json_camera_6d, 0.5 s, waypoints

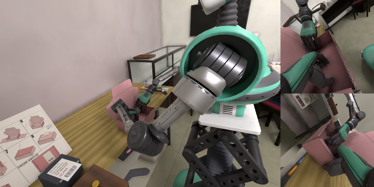R 14 119 1025, -29 82 50, -51 31 -80, 4, tips 17 38 124, 23 56 125, 4 57 124, -13 59 121, -28 59 109. L -38 198 899, 11 90 42, -40 43 -81, 48, tips 16 -15 124, 21 -78 125, 4 -78 125, -13 -78 122, -27 -80 109. Base. Camera 563, -10 -90 -41
{"right": {"position": [0.014, 0.119, 1.025], "rotation": [0.807, 0.488, -0.331, -0.515, 0.308, -0.800], "gripper": 0.004, "thumb": [0.017, 0.038, 0.124], "index": [0.023, 0.056, 0.125], "middle": [0.004, 0.057, 0.124], "ring": [-0.013, 0.059, 0.121], "little": [-0.028, 0.059, 0.109]}, "left": {"position": [-0.038, 0.198, 0.899], "rotation": [0.910, 0.074, -0.408, -0.399, 0.427, -0.812], "gripper": 0.048, "thumb": [0.016, -0.015, 0.124], "index": [0.021, -0.078, 0.125], "middle": [0.004, -0.078, 0.125], "ring": [-0.013, -0.078, 0.122], "little": [-0.027, -0.080, 0.109]}, "base": [0.000, 0.000, 0.000]}

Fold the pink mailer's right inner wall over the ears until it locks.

{"right": {"position": [0.016, 0.135, 1.031], "rotation": [0.709, 0.702, -0.071, -0.415, 0.333, -0.847], "gripper": 0.000, "thumb": [0.016, 0.056, 0.117], "index": [0.020, 0.043, 0.119], "middle": [0.004, 0.050, 0.121], "ring": [-0.012, 0.057, 0.120], "little": [-0.027, 0.057, 0.108]}, "left": {"position": [-0.037, 0.208, 0.899], "rotation": [0.910, 0.083, -0.407, -0.403, 0.415, -0.816], "gripper": 0.049, "thumb": [0.015, -0.015, 0.124], "index": [0.021, -0.076, 0.125], "middle": [0.004, -0.079, 0.127], "ring": [-0.013, -0.078, 0.122], "little": [-0.027, -0.080, 0.109]}, "base": [0.000, 0.001, -0.001]}
